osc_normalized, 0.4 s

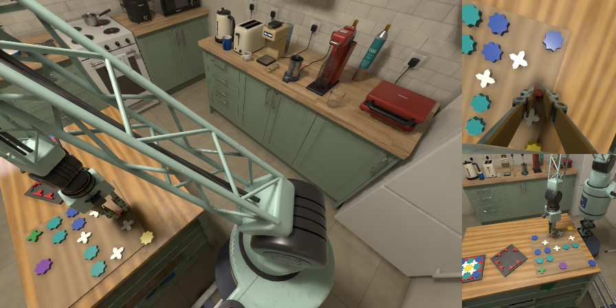R 559 339 40, 0 0 -100, 15 -99 0, 27. Base. Camera 33 160 821, 43 -40 -81, -68 -73 0

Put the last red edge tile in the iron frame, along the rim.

[0.023, 0.011, 0.101, 0.000, 0.001, 0.042, 0.82, 0.000, 0.000, 0.000]
